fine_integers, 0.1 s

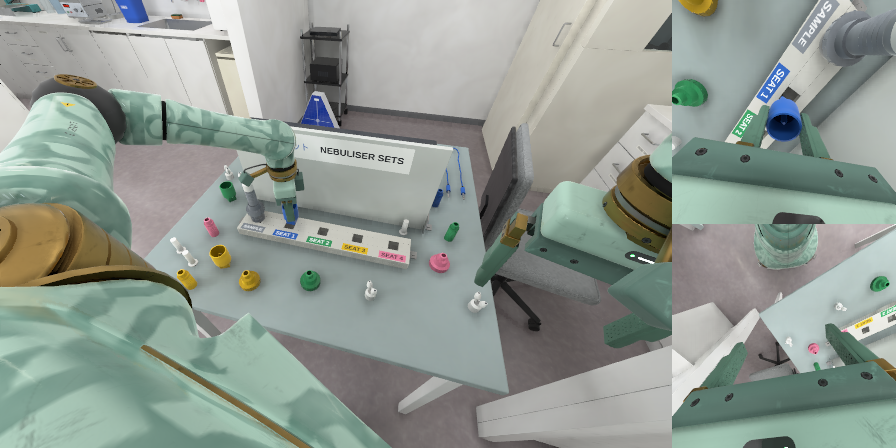R 344 -47 330, 0 0 -100, -12 99 0, 110. L 419 449 92, 0 0 -100, 67 74 0, 41. Base. Head 39 48. Camera 119 50 576, 52 42 -74, 63 -78 0
34366,-4738,33038,-1826,31353,30,11000,41890,44911,9226,11234,29324,26,4114,0,0,0,6763,8386

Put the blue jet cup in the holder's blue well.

34387,-4757,33032,-1826,31352,22,11000,41697,46130,8115,11564,29138,130,3760,0,0,1,6763,8386
